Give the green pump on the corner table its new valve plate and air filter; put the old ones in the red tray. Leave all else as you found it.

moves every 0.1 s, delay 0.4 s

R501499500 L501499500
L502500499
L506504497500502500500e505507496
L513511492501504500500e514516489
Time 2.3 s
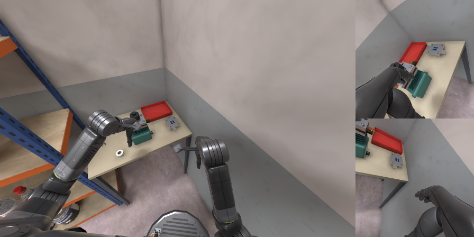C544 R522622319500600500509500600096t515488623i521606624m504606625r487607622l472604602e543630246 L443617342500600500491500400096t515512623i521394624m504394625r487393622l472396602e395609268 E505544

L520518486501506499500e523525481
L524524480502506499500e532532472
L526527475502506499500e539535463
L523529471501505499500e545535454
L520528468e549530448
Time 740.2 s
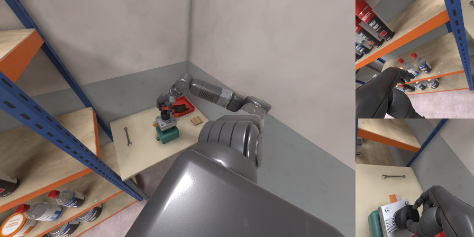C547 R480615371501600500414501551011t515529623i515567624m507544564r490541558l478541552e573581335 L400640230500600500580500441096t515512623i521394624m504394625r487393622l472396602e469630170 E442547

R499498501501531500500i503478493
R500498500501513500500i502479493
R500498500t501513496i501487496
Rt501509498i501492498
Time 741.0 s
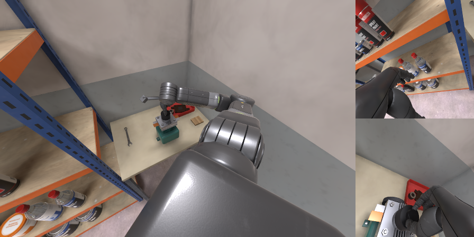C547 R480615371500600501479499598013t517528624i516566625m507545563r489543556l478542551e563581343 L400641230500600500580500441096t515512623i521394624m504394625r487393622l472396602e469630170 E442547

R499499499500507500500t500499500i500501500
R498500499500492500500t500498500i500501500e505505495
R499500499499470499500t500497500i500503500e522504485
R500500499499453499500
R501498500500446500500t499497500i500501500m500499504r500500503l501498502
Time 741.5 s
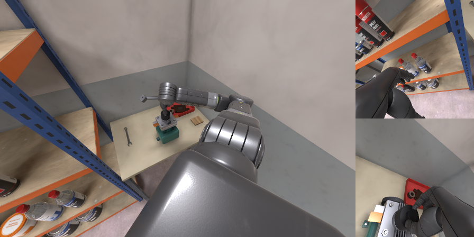C547 R480615371500600501487499599015t517527624i515568625m507545563r489543556l478542551e561582343 L400641230500600500580500441096t515512623i521394624m504394625r487393622l472396602e469630170 E442547

R499499500500444501500i500501500m500499506r500499504l500499503
R499499501500444500500t499498500r501497505l501497504
R498499501500444500500i500501500m499500506r500498505l501499505
R498499500500444500500t499499500m499500506r500500504
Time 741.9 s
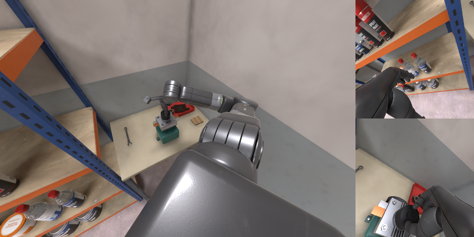C547 R480615371501600499440501580019t517524624i515570625m507545563r489543557l478541552e570582337 L400640230500600500580500441096t515512623i521394624m504394625r487393622l472396602e469630170 E442547

R498499499500444501500t499501500r500500504l500500503
R498499499500454501500t499505500i500496500m500500503r500500503l500500503
R499498499500471501500l500500502
R499499499500486500500t500505500i500496500
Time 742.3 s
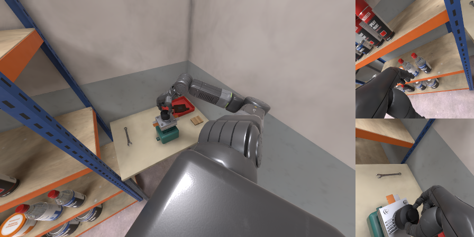C547 R480615371501600500404501527021t516522624i515571625m506544570r490540562l479539556e572578337 L400640230500600500580500441096t515512623i521394624m504394625r487393622l472396602e469630170 E442547

R499499499500491500500t500504500i500495500
R499500499500507500500t500501500
R499500499500530499500t500499500i500495500
R499500499500549499500t501508498i501493498m500500499r500500499l500500499e516525477
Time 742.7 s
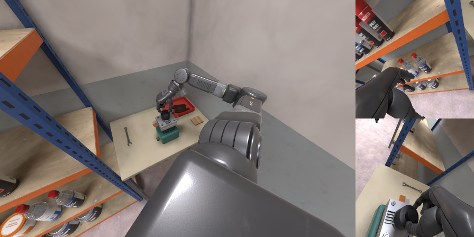C547 R480614371500600500403500475015t515526624i515569625m506544574r490540566l478539560e569572342 L400640230500600500580500441096t515512623i521394624m504394625r487393622l472396602e469630170 E442547

R499499499501556500500t502518495i502485495m500500497r500500497l501500497
R499499500501555501500t503525492i504477491
R499499500501555501500m500500497r500500497l501501497e499512494
R498498500500556500500i503476491m500500497r500500497l501501497
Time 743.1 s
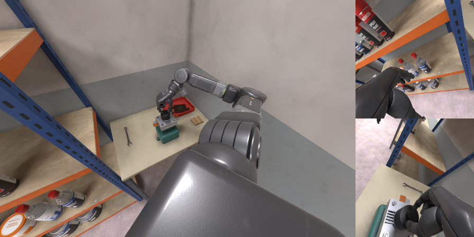C547 R480615371501600500400501495014t515526625i515566626m506544574r490540566l478539560e572577338 L400640230500600500580500441096t515512623i521394624m504394625r487393622l472396602e469630170 E442547

R498498500500555500500m500500497
R498499500500555500500m500500497r500500497l500500498e472493524
R499498500501546500500t501512497i502488497m500500499r500500499
R499497500501530500500t499500500i501500500m500500502r500500501l500500501
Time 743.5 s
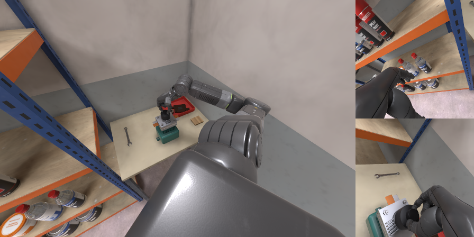C547 R480615371500600500422500563010t515530624i517566625m506544571r490540562l479539556e572582335 L400640230500600500580500441096t515512623i521394624m504394625r487393622l472396602e469630170 E442547

R499498500501515500500t499499500i501501500m500500502
R500498500500508500500t500499500i501502500
R499499499499496500500t500499500i500502500r500500501e502507496
R499500499499475499500t500498500i500503500e518506486
